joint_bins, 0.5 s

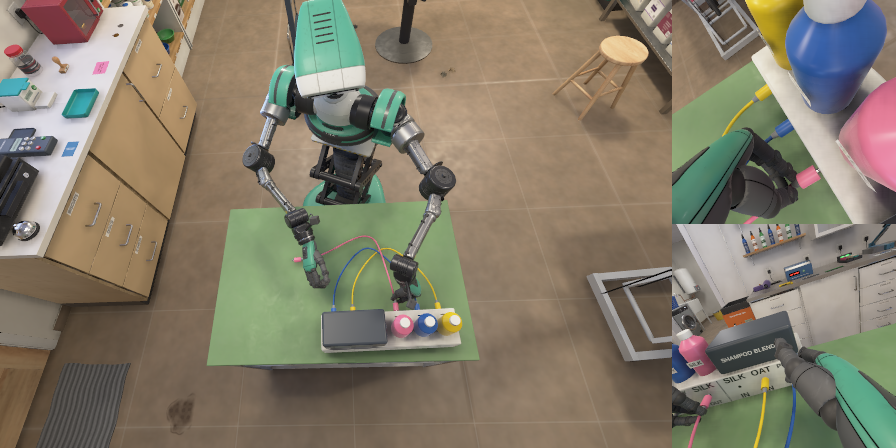R joints 81 4 -68 69 48 -38 81, 642 219 115, -1 81 -59, 100 4 4, 0, tips 64 95 79, 23 80 105, 4 84 111, -13 79 106, -31 68 92. L joints 90 54 -68 64 67 -97 125, 627 441 50, 31 -37 -88, 36 -81 47, 2, tips 14 -35 126, 23 -52 126, 6 -50 126, -10 -43 56, -22 -42 51. Torso joints 173. Base. Camera 912 400 1120, -39 -22 -89, -38 92 -6

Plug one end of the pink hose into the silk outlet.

128 128 128 128 128 128 128 0 128 128 128 128 128 128 128 128 128 128 128 128 128 128 128 129 126 128 125 127 128 126 0 129 119 123 127 132 126 128 132 126 128 128 128 128 128 128 128 128 128 128
